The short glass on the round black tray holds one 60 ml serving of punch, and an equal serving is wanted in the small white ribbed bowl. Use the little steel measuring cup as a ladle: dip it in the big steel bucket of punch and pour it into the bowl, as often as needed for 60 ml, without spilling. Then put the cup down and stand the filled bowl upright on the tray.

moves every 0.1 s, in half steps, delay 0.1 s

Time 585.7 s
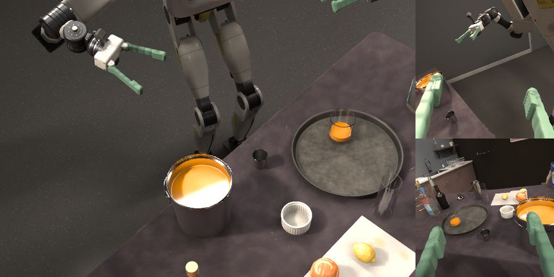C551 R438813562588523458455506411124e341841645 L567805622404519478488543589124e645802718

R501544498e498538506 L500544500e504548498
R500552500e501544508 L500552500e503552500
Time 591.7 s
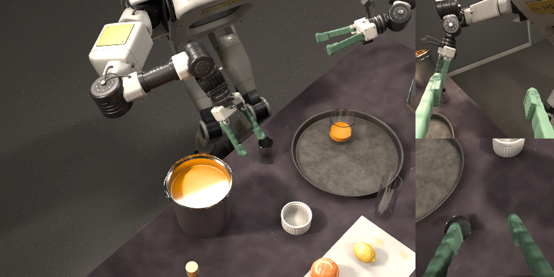C551 R507879545548576455431500427072e404828557 L567847622404519478488543589124e648850717

hold
R505498511
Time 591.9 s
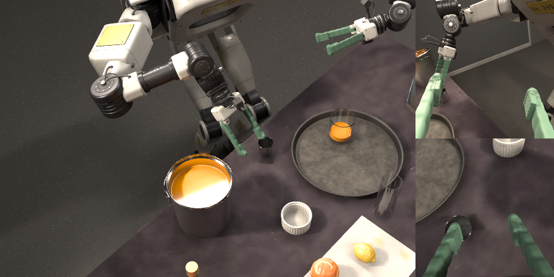C551 R507879545548576455431500427072e404827557 L567847622404519478488543589124e648850717

R508494523e517478497
R515494541e530456497
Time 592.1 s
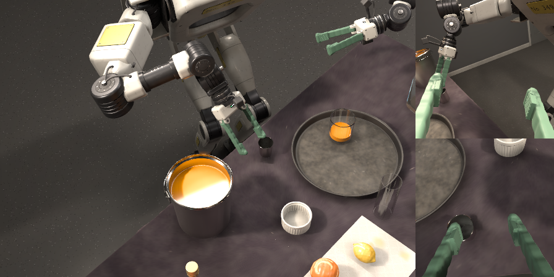C551 R508879546548576455432500427072e405827557 L567847622404519478488543589124e648850717

R520494551e541442498
R518500547e540450499
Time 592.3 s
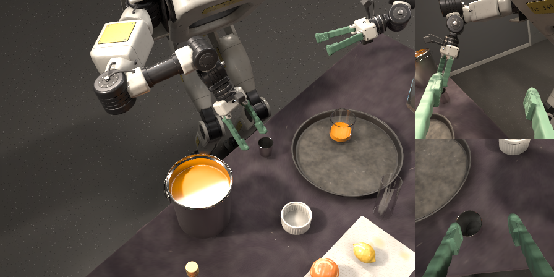C551 R510878551548576455431500427072e407823556 L567847622404519478488543589124e647850717

R512506531e528456503
R509514511e515474503
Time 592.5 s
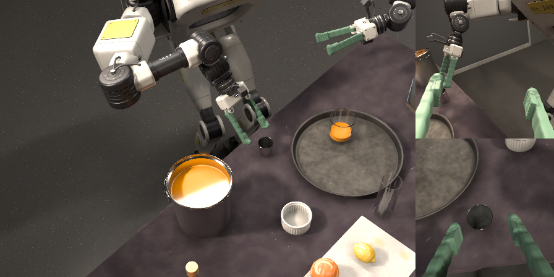C551 R511878556548575455431500427072e412817556 L567847622404519478488543589124e647850717

R511522495e507494500
R520534482e507500500 Le500502500
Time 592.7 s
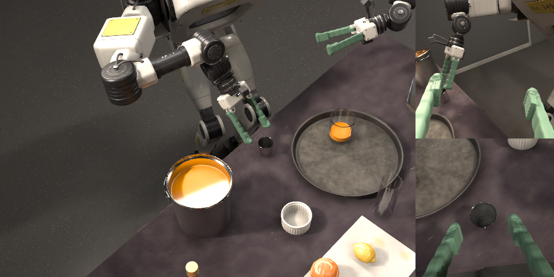C551 R512880556548576455431500427072e414814557 L567847622404519478488543589124e647850717

R528542475e508496499
R528538475e512506501
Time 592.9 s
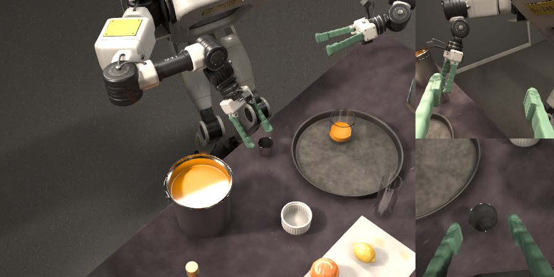C551 R515884554548576455431500427072e415814556 L567847622404519478488543589124e648851717

R520540480e506528495
R516526484e506522499
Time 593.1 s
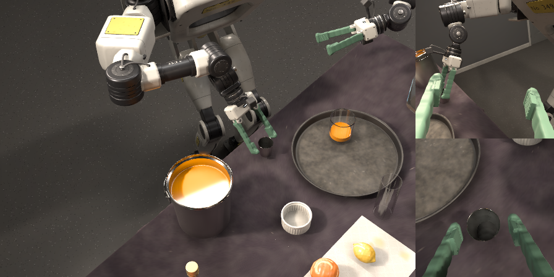C551 R518888552547576455431500427072e416814556 L567847622404519478488543589124e647850717

R509516491
R504504495
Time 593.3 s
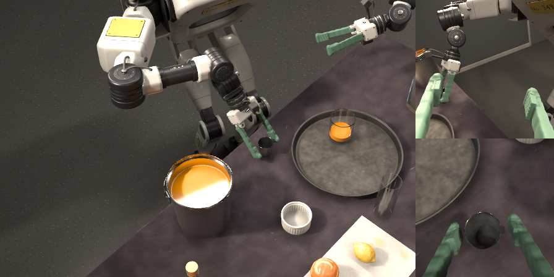C551 R519891550547576455431500427072e417817556 L567847622404519478488543589124e647850717

hold
R500500500
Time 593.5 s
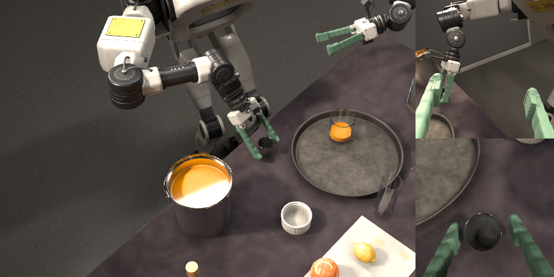C551 R519891550548576455431500427072e417817556 L567847622404519478488543589124e647849717

R500500500500500500463
hold
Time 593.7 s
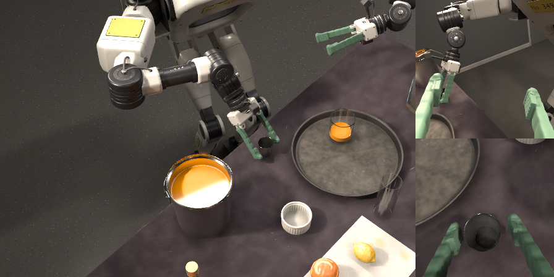C551 R519891550548576455431500427072e417817556 L567847622404519478488543589124e647849717

hold
hold
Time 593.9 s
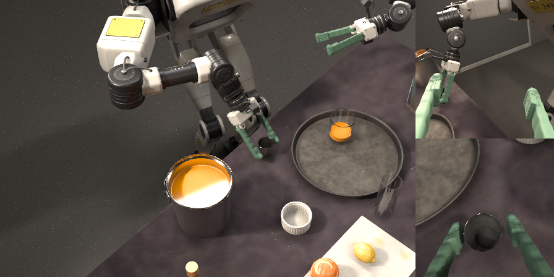C551 R519891550548576455431500427059e417817556 L567847622404519478488543589124e647849717

hold
hold
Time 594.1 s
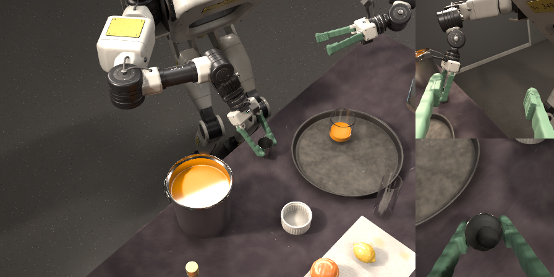C551 R519891550548576455431500427042e417817556 L567847622404519478488543589124e647849717

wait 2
R502490501500500500504
R502474501
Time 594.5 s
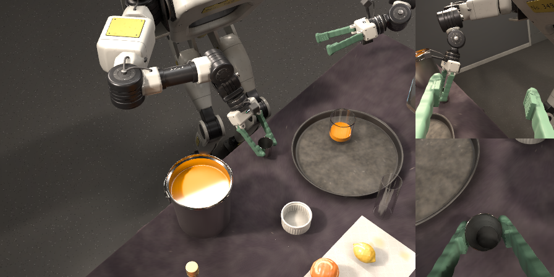C551 R519891550548576455431500427041e417817556 L567847622404519478488543589124e647849717

R500448500500502500500e504452505
R497426498500504500500e503424512
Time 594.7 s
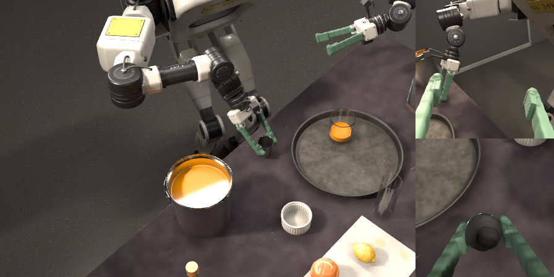C551 R519889550548576455431500427041e417816556 L567847622404519478488543589124e647849717

R491408491500506500500e494416518
R484398481500508500500e480410525
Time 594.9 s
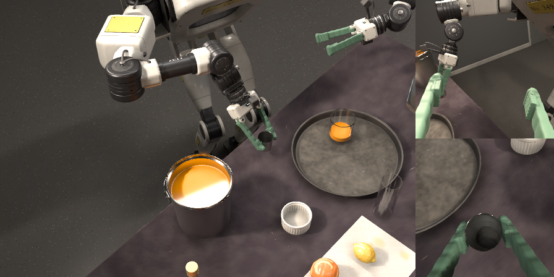C551 R519881550547575455430500428041e417808557 L567848622404519478488543589124e647850717

R470402463502508501500e462418529
R459410451502508501500e446438527
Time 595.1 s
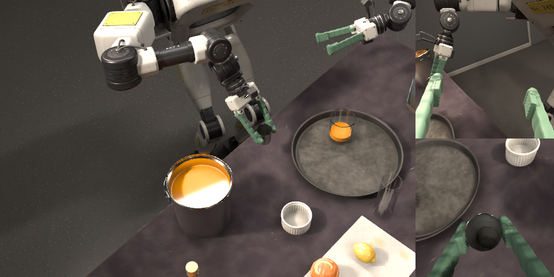C551 R518870548546575453429500430041e415799560 L567847622404519478488543589124e647850717

R452418440500506500500e439464523
R448424435500506500500e440482518
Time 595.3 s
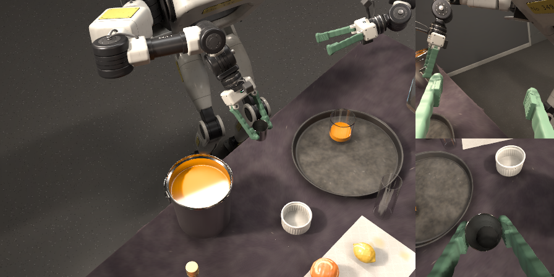C551 R513861543545576453427501432041e409792563 L567847622404519478488543589124e647850717

R443430432500506500500e442486519
R443436429499508502500
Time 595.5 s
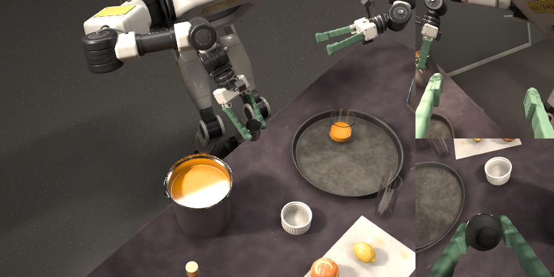C551 R508852536544576452425501433041e403790565 L567847622404519478488543589124e647850717

R441444425497508500500 L500500500
R436456422498508499500
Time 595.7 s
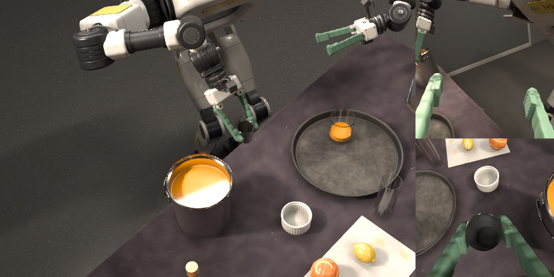C551 R502845528542576451424501435041e397788567 L567847622404519478488543589124e647850717

R431472418500508500500
R429486414500508500500
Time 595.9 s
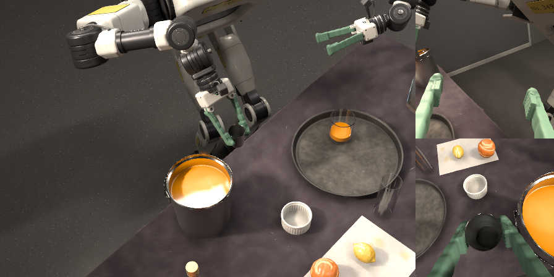C551 R495840520541576449422500437041e392789568 L567848622404519478488543589124e647850717

R429494414497508500500
R429498414497510500500
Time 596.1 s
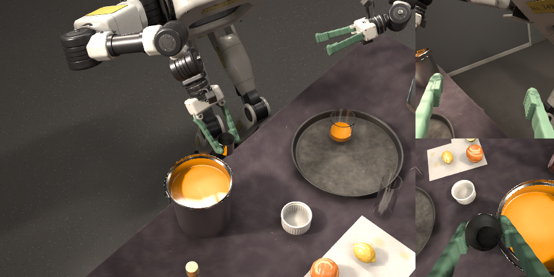C551 R487839511540576449420501440041e388791569 L567848622404519478488543589124e647850717

R432500419498510499500
R439500427500508500500
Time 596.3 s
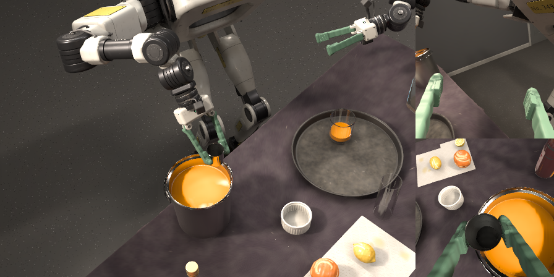C551 R480838502538576447418500442041e385793569 L567848622404519478488543589124e647850717

R455500446499506502500
R473500468497506500500
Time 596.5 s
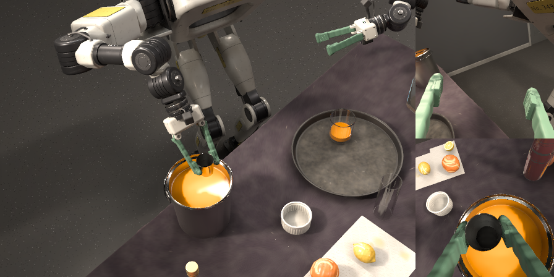C551 R473838494537576446417501444041e383795569 L567848622404519478488543589124e647850717

R488500486
hold
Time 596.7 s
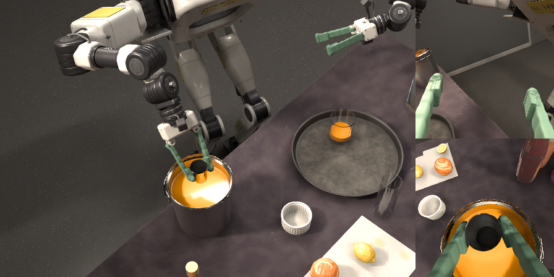C551 R470839490536576445416500446041e382796569 L567848622404519478488543589124e647850717

hold
hold
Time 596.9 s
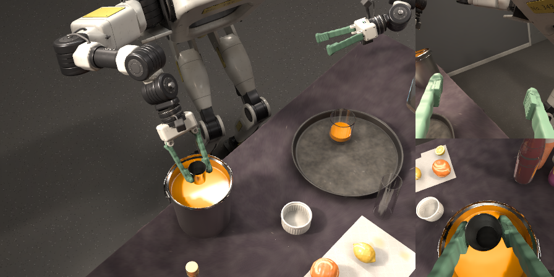C551 R469838489535575444415500447041e382796569 L567848622404519478488543589124e647850717

R502512501505500504500
R500530503511500505500
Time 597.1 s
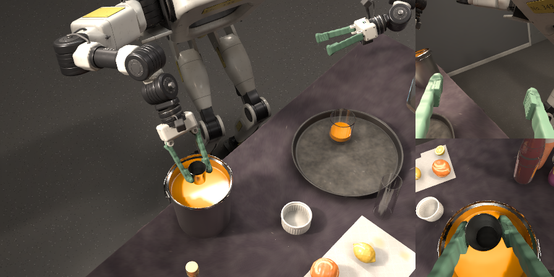C551 R469839489535576445415500447041e382796569 L567848622404519478488543589124e647850717

R500556507517500510500
R500576510522500514500e539500484
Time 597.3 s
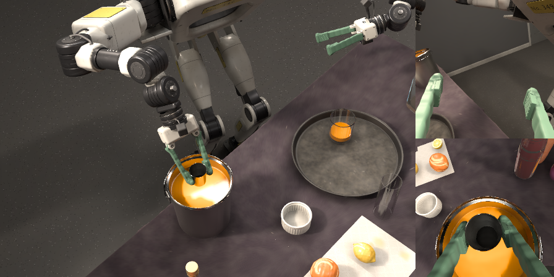C551 R469843490533579448415501447041e384796569 L567848622404519478488543589124e647850717

R499588509525500516500
R499590509524500518500e553502481
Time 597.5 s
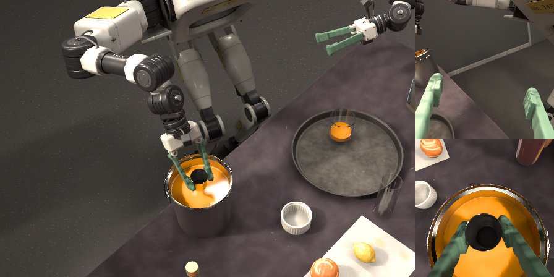C551 R469852491529585456416501446041e388796567 L567847622404519478488543589124e647850717

R498582506519500514500e541500488
R498566503511500508500e527504490
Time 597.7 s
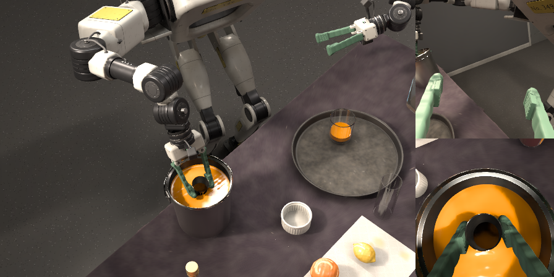C551 R469862492523590464416500446041e393797565 L567848622404519478488543589124e647850717

R498548503506500505500
R499534502
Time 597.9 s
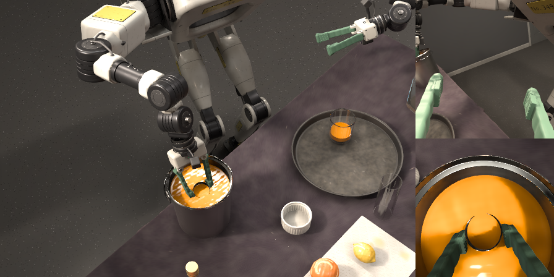C551 R469868492521592467416500446041e397797564 L567847622404519478488543589124e647850717

R500518500
hold
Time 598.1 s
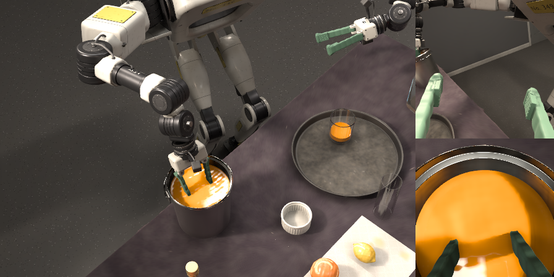C551 R469871492521592467416500446042e397798563 L567848622404519478488543589124e647850717

R500500500
hold
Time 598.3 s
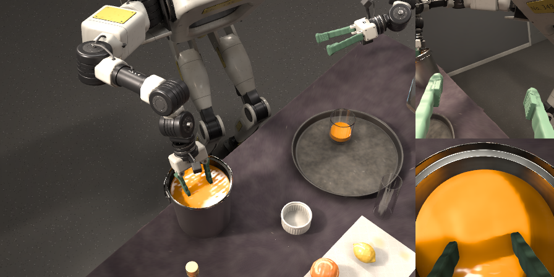C551 R469871492521592467416500446042e397799563 L567848622404519478488543589124e647850717

R498496499
R498492499
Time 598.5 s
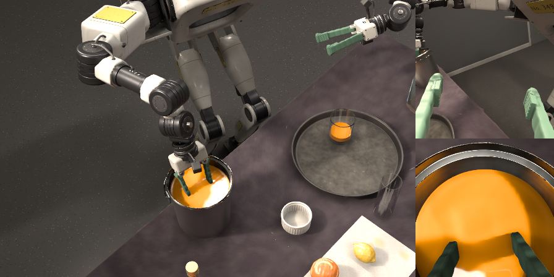C551 R469871492521592467416500446042e397799563 L567848622404519478488543589124e647850717

R500480500
R502468501
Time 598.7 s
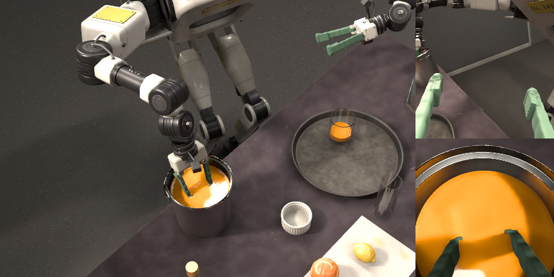C551 R468870492521592467416500446042e397798563 L567848622404519478488543589124e647850717

R502458501
R500452500
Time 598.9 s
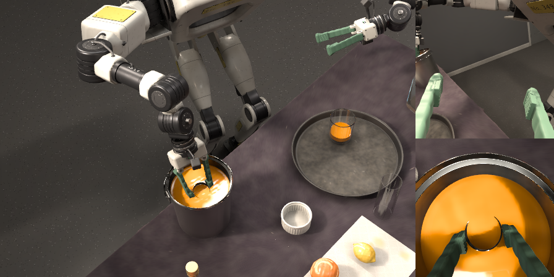C551 R469866492521592467416500446042e397797563 L567848622404519478488543589124e647850717

R500448500
R500448500
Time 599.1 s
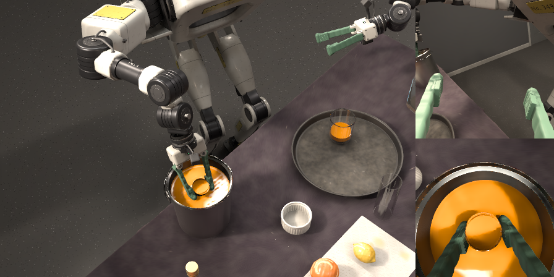C551 R469861492521592467416500446042e398795564 L567848622404519478488543589124e647850717

R500448500498500499500
R501450498495500496500
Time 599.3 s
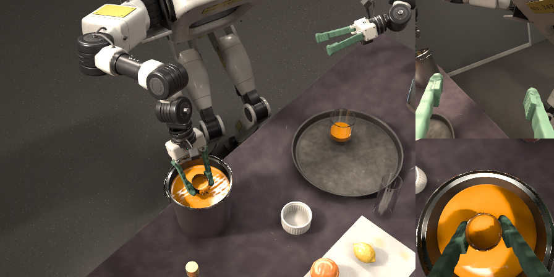C551 R469855492521592467416500446042e399792565 L567848622404519478488543589124e647850717

R502450497489500492500
R504452495479500488500
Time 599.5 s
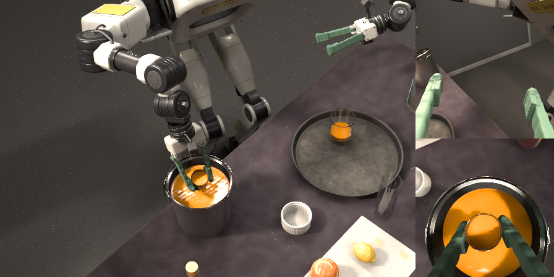C551 R469850492522591465416500446042e399790566 L567848622404519478488543589124e647850717

R503456492473500483500
R503464492471500482500
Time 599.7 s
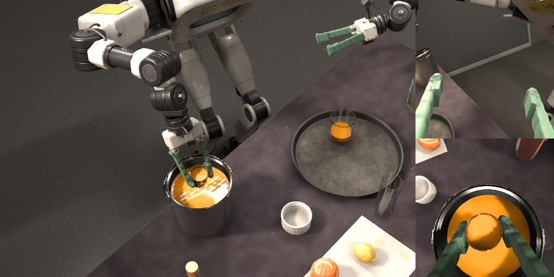C551 R469845491527586457416500446042e395790567 L567848622404519478488543589124e647850717

R505476494477500484500
R505486496484498488500
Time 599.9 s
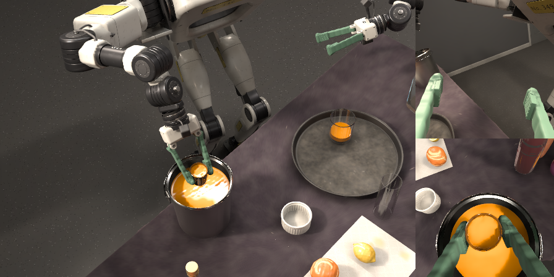C551 R470841490532580449415500447042e387792569 L567847622404519478488543589124e647850717

hold
R500496500
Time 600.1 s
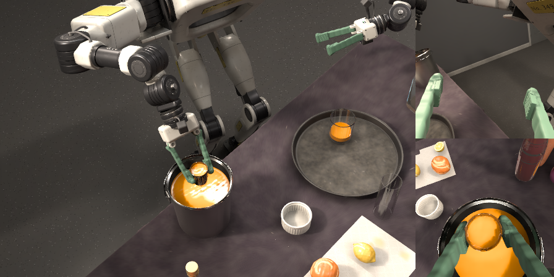C551 R470840490535576445416500446042e383794570 L567848622404519478488543589124e647850717

hold
hold
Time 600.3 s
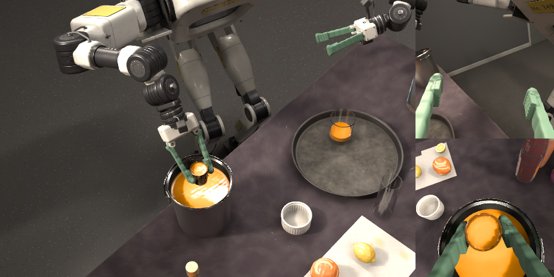C551 R470840490535576445416500446042e382794570 L567848622404519478488543589124e647850717

hold
hold
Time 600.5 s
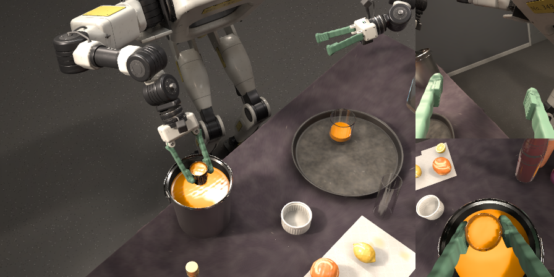C551 R470840490535576445416500446042e382794570 L567848622404519478488543589124e647850717

hold
hold
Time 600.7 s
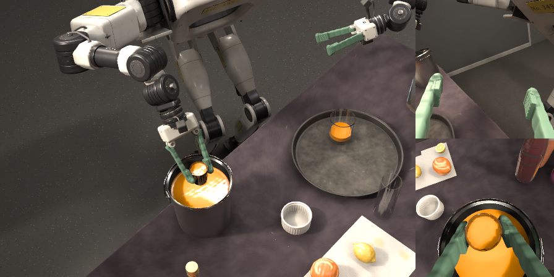C551 R470840490535576445416500446042e382794570 L567848622404519478488543589124e647850717

hold
hold
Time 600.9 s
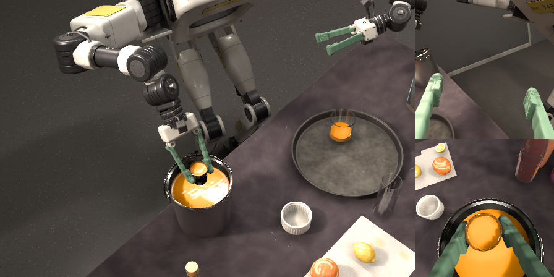C551 R470840490535576445416500446042e382794570 L567848622404519478488543589124e647850717

hold
hold
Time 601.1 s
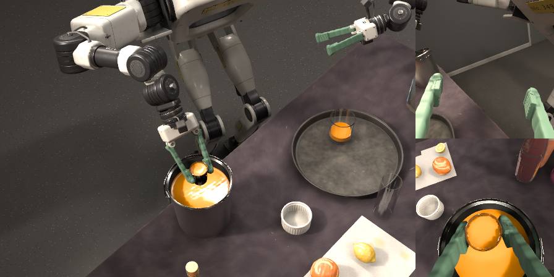C551 R470840490535576445416500446042e382794570 L567848622404519478488543589124e647850717

hold
hold
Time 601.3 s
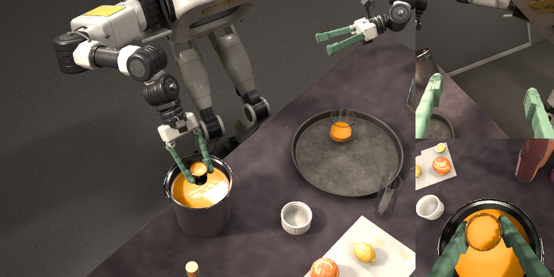C551 R470840490535576445416500446042e382794570 L567848622404519478488543589124e647850717

hold
R508494499500496500500
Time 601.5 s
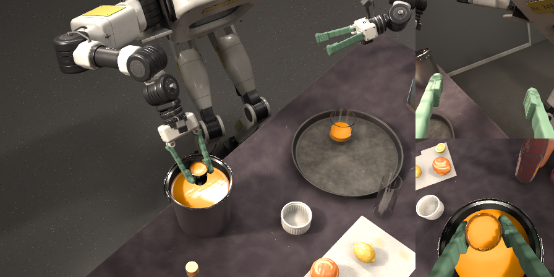C551 R470840490535576445416500446042e382794570 L567848622404519478488543589124e647850717

R521490498500492500500
R540490496500484500500
